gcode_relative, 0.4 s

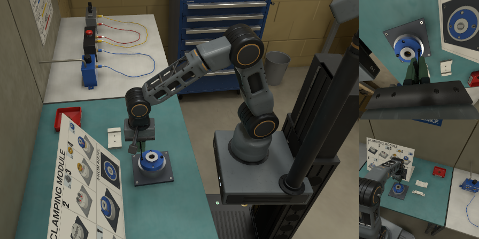R 465 83 133, 0 0 -100, 100 6 0, 5. Base. Camera 390 777 903, -5 -73 -68, -100 3 4

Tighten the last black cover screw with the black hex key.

G91 G1 X0.2 Y-0.1 Z5.8 A-0.1 B-0.1 C-31.5 S0.0
